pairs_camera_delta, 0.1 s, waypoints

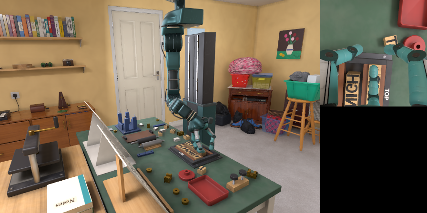R 210 203 931, 24 95 -20, -97 23 -8, 48, tips 0 -32 153, 27 16 152, -28 16 152. Base. Camera 526, -3 -97 -26

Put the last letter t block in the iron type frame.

position x=-5 y=+4 z=-11 rotation rx=+3.4 ry=+8.0 rz=-1.5 grip=-1 thumb thumb_x=+0 thumb_y=+0 thumb_z=+0 index index_x=+1 index_y=+0 index_z=+0 middle middle_x=-1 middle_y=+0 middle_z=+0 | base forward=+0 left=+0 turn_left=+0.0
